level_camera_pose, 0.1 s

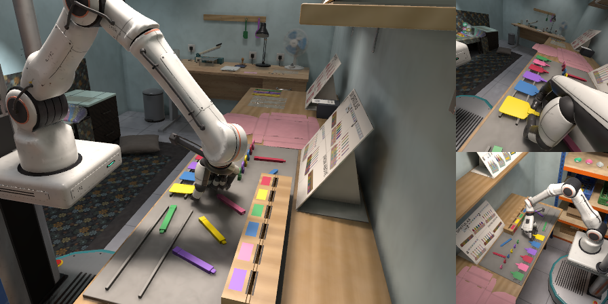R -75 507 798, -34 94 8, 24 0 97, 0, tips 24 51 153, 26 81 156, 9 62 94, -14 57 84, -30 57 76. Base. Camera 1315, 1 42 91, 100 -3 0
R481627450466594508524500597000t500500500i500500500m500500500r500500500l500500500 B500500500

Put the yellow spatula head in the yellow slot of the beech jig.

Rt502516492i503484491m500500496r499501497l500501497
